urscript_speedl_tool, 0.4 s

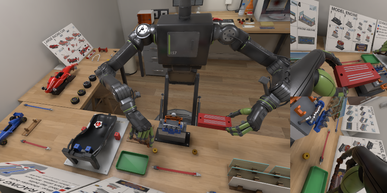R -81 619 393, -19 89 -41, 87 -4 -49, 59, tips 15 -4 125, 15 95 125, 6 45 63, -10 42 56, -22 42 51. L 292 577 424, -78 59 22, 27 0 96, 50, tips 14 -14 124, 24 -79 125, 6 -79 125, -10 -43 56, -22 -42 51. Base. Camera 751, -7 68 73, 99 10 0

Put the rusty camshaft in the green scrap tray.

speedl(in_tool([-0.059, -0.062, 0.165, 0.10, 0.07, 0.20]), a=5) # right
rq_move(138) # right
set_thumb([0.000, 0.000, 0.000]) # right
set_index([0.000, 0.000, 0.000]) # right
set_middle([0.000, 0.000, 0.000]) # right
set_ring([0.000, 0.000, 0.000]) # right
set_little([0.000, 0.000, 0.000]) # right
speedl(in_tool([0.001, -0.001, 0.001, 0.00, 0.00, 0.00]), a=5) # left
rq_move(161) # left
set_thumb([0.000, 0.000, 0.000]) # left
set_index([0.000, 0.000, 0.000]) # left
set_middle([0.000, 0.000, 0.000]) # left
set_ring([0.000, 0.000, 0.000]) # left
set_little([0.000, 0.000, 0.000]) # left
set_base([0.000, 0.000, 0.000])
